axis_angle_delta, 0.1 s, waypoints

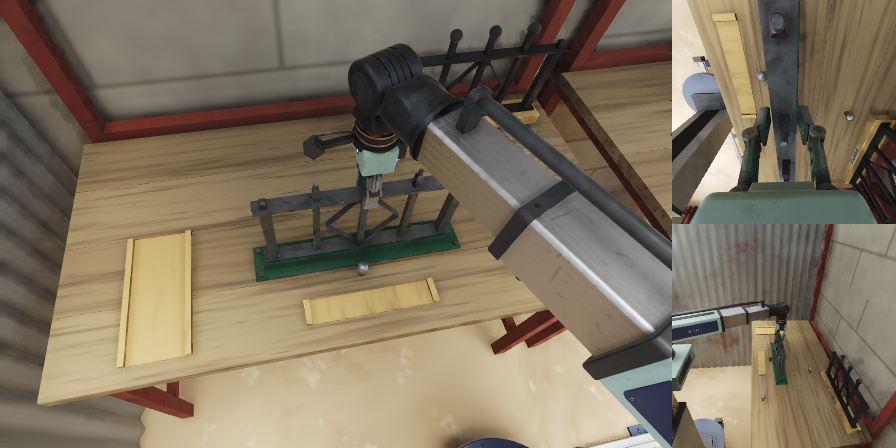R 317 -628 216, 0 0 -100, 0 -100 0, 35. Base. Camera 461 -245 761, -12 -51 -85, -98 19 3

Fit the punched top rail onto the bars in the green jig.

position: 0.0 0.0 0.0; rotation: -0.83 -0.54 0.14 0.1; gripper: 4.8
base: 0.0 0.0 0.0
